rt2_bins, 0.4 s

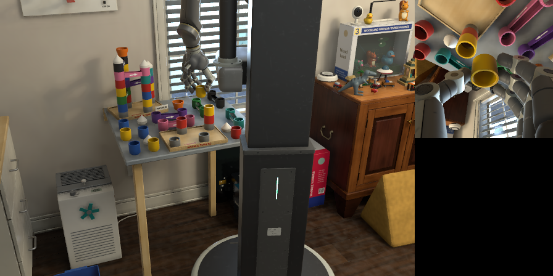R 468 239 926, 24 -15 -96, 56 83 1, 43, tips 0 -33 176, 30 29 178, 0 33 179, -30 29 178. Base. Camera -1356 247 1526, 91 -2 -42, -2 -100 -1

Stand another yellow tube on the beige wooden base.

0 54 125 104 128 128 92 208 128 128 128 128 128 128 128 128 128 128 128 128 128 128 128
